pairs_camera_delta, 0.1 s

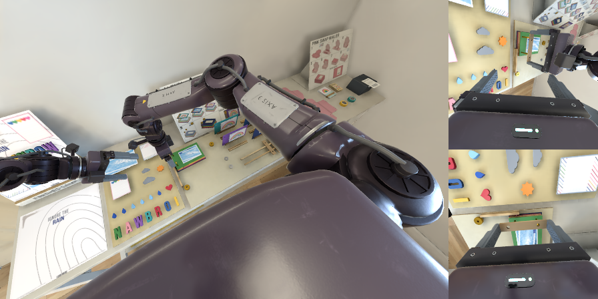R -255 29 684, 0 53 85, -51 -73 46, 99. L -354 65 552, 61 7 79, 61 -67 -41, 110. Base. Head -31 58. Camera 701, 0 -53 -85

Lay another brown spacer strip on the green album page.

R: position x=-2 y=-2 z=+7 rotation rx=+0.1 ry=-0.2 rz=+0.1 grip=-11 | L: position x=+1 y=+0 z=+0 | base forward=+0 left=+0 turn_left=+0.0
